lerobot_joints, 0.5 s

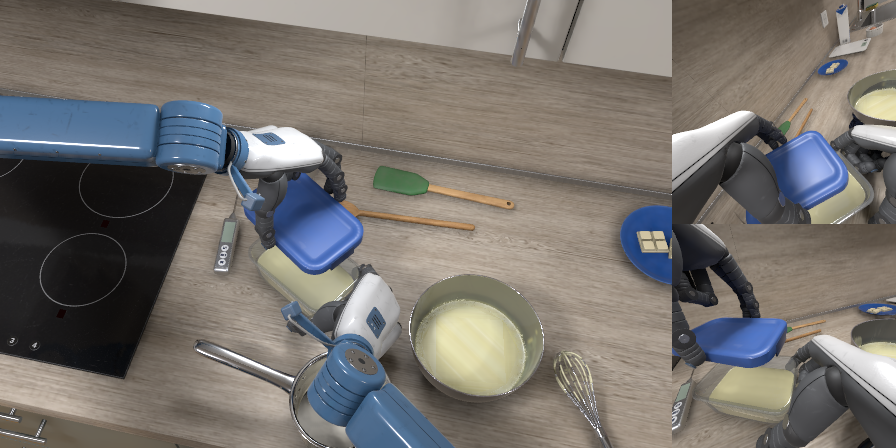R joints 72 5 -96 101 -157 53 -61, 596 368 32, -9 65 -75, 99 17 2, 85, tips 22 -6 177, 22 138 178, 9 61 106, -14 57 94, -30 55 84. L joints 63 91 -64 128 63 -59 57, 608 466 154, 5 -12 -99, -99 -17 -3, 119, tips 21 3 177, 34 -137 178, 9 -138 178, -14 -61 79, -31 -59 73. Torso joints 410. Camera 309 -103 1056, 30 48 -82, 84 -54 0
{"right_j1.pos": 71.8, "right_j2.pos": 5.3, "right_j3.pos": -96.4, "right_j4.pos": 100.6, "right_j5.pos": -157.0, "right_j6.pos": 53.4, "right_j7.pos": -60.5, "right_grip.pos": 62, "right_thumb_x.pos": 21.6, "right_thumb_y.pos": -6.1, "right_thumb_z.pos": 176.8, "right_index_x.pos": 21.7, "right_index_y.pos": 138.4, "right_index_z.pos": 178.0, "right_middle_x.pos": 9.2, "right_middle_y.pos": 61.4, "right_middle_z.pos": 105.6, "right_ring_x.pos": -13.9, "right_ring_y.pos": 57.3, "right_ring_z.pos": 93.9, "right_little_x.pos": -30.0, "right_little_y.pos": 55.5, "right_little_z.pos": 84.3, "left_j1.pos": 63.2, "left_j2.pos": 91.0, "left_j3.pos": -63.8, "left_j4.pos": 127.8, "left_j5.pos": 63.2, "left_j6.pos": -59.2, "left_j7.pos": 56.7, "left_grip.pos": 88, "left_thumb_x.pos": 21.4, "left_thumb_y.pos": 3.4, "left_thumb_z.pos": 176.7, "left_index_x.pos": 34.4, "left_index_y.pos": -137.2, "left_index_z.pos": 178.1, "left_middle_x.pos": 9.2, "left_middle_y.pos": -137.5, "left_middle_z.pos": 177.8, "left_ring_x.pos": -14.2, "left_ring_y.pos": -61.2, "left_ring_z.pos": 79.4, "left_little_x.pos": -31.1, "left_little_y.pos": -59.3, "left_little_z.pos": 72.6, "t1.pos": 409.5}

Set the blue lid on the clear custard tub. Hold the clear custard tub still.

{"right_j1.pos": 71.8, "right_j2.pos": 5.3, "right_j3.pos": -96.4, "right_j4.pos": 100.6, "right_j5.pos": -156.7, "right_j6.pos": 53.3, "right_j7.pos": -60.5, "right_grip.pos": 52, "right_thumb_x.pos": 21.7, "right_thumb_y.pos": 5.2, "right_thumb_z.pos": 176.9, "right_index_x.pos": 21.7, "right_index_y.pos": 131.7, "right_index_z.pos": 178.0, "right_middle_x.pos": 9.2, "right_middle_y.pos": 61.4, "right_middle_z.pos": 105.3, "right_ring_x.pos": -14.0, "right_ring_y.pos": 57.5, "right_ring_z.pos": 93.6, "right_little_x.pos": -30.4, "right_little_y.pos": 56.2, "right_little_z.pos": 83.9, "left_j1.pos": 63.2, "left_j2.pos": 91.0, "left_j3.pos": -63.8, "left_j4.pos": 127.8, "left_j5.pos": 63.2, "left_j6.pos": -59.2, "left_j7.pos": 56.7, "left_grip.pos": 77, "left_thumb_x.pos": 21.7, "left_thumb_y.pos": -12.6, "left_thumb_z.pos": 179.0, "left_index_x.pos": 34.2, "left_index_y.pos": -129.5, "left_index_z.pos": 179.2, "left_middle_x.pos": 8.9, "left_middle_y.pos": -129.8, "left_middle_z.pos": 177.9, "left_ring_x.pos": -14.7, "left_ring_y.pos": -61.2, "left_ring_z.pos": 79.1, "left_little_x.pos": -30.6, "left_little_y.pos": -59.2, "left_little_z.pos": 72.7, "t1.pos": 409.5}
